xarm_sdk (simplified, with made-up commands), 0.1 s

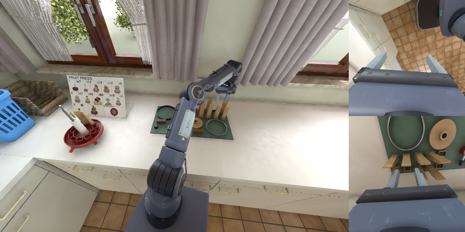R -138 -757 172, 0 0 -100, 98 18 0, 42. L 450 161 384, -1 0 -100, -97 26 1, 110. Base. Head -74 46. Camera -7 -80 663, 19 -67 -72, -96 -28 0
right.set_servo_cartesian([-138.1, -757.5, 171.5, 179.7, 0.1, 100.5])
right.set_gripper_position(326)
left.set_servo_cartesian([449.7, 161.3, 384.3, 179.6, -0.2, -105.0])
left.set_gripper_position(850)
base.move(0.0, 0.0, 0.0)
head.move(-74.0, 46.1)

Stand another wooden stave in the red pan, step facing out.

right.set_servo_cartesian([-137.8, -757.5, 158.2, 179.7, 0.1, 100.6])
left.set_servo_cartesian([449.6, 161.4, 384.3, 179.6, -0.2, -105.0])
base.move(-0.1, 0.0, 0.0)
head.move(-73.9, 46.1)
